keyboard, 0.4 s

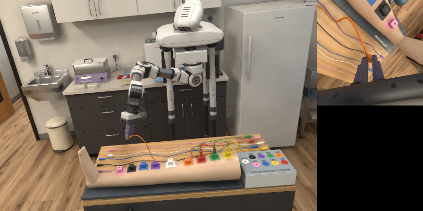R -210 649 1095, -27 94 -20, -52 -32 -79, 11. Base. Camera 1712, -4 42 91, 100 9 0

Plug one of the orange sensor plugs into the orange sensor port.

> d99 r27 s24 k14 e14 l15 x11
